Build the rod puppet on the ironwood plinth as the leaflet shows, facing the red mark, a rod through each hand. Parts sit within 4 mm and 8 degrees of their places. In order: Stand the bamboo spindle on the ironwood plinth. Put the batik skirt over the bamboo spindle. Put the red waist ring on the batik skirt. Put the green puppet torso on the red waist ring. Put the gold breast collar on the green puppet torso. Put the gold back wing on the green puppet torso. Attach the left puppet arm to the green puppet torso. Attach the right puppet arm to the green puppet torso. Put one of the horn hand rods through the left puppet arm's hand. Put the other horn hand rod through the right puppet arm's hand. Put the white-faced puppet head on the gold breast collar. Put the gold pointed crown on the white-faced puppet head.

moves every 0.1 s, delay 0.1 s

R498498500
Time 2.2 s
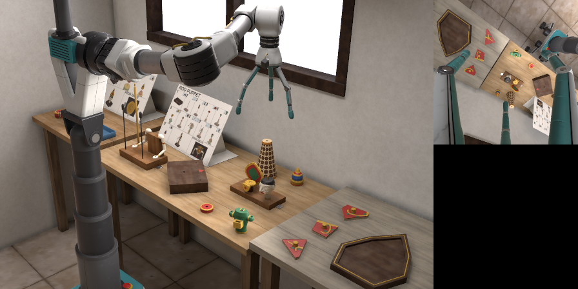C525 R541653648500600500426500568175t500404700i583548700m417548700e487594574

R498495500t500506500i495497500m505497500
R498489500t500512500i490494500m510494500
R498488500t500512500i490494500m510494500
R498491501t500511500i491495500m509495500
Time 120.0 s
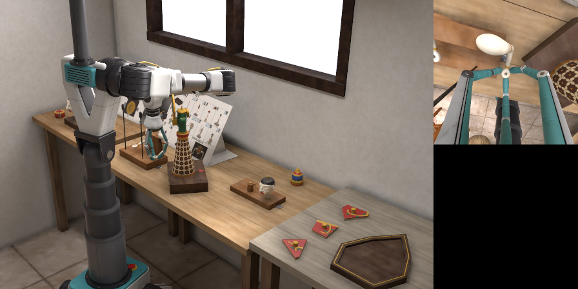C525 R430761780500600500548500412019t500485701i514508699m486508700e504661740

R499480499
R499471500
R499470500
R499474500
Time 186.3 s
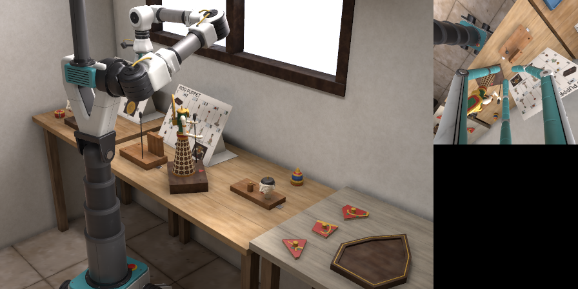C525 R420682791501600501560499580032t500478699i520511700m481511700e496606741

R483555504
R494545500
R498533499
R498519499500500500500
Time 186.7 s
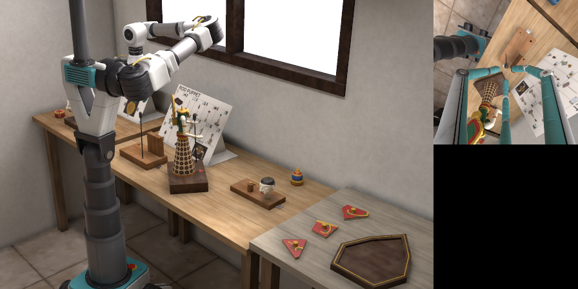C525 R414699792500600500568500573032t500478699i520511700m481511700e491613750

hold
hold
hold
hold
R500508500
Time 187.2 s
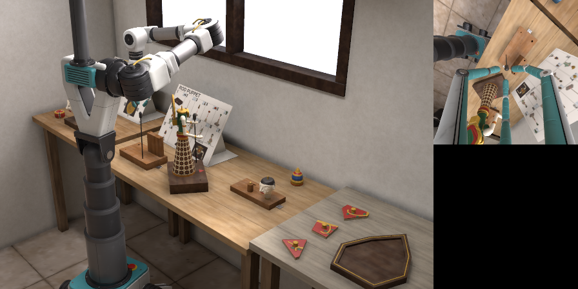C525 R414703792500600500568500573032t500478699i520511700m481511700e491616751

R502518501e502508501
R502526501
R501528501
R499525500
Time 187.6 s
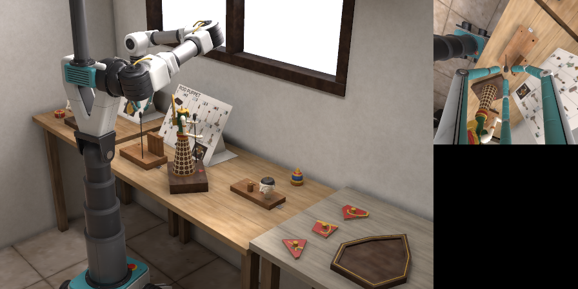C525 R415709793500600499568500574032t500478699i520511700m481511700e491618752

R498519499
R498511500
hold
hold
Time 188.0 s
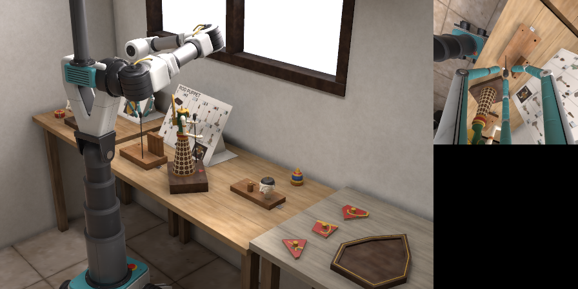C525 R415715793500600499568500574032t500478699i520511700m481511700e491622753

hold
hold
Rt500509501i491495500m509495500
hold
Rt500510500i490494500m510495500
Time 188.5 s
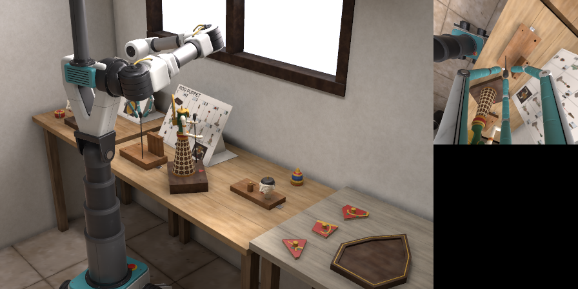C525 R415715793500600500568500574022t500483700i515509700m485509700e491622753

Rt500506499m505497500
Rt500505499i496498500m504498500
Rt500507499i494496499m506496499
Rt500510498i491495497m509494497
Rt500511497i489493496m511493496
Rt500512496i487491494m513491495
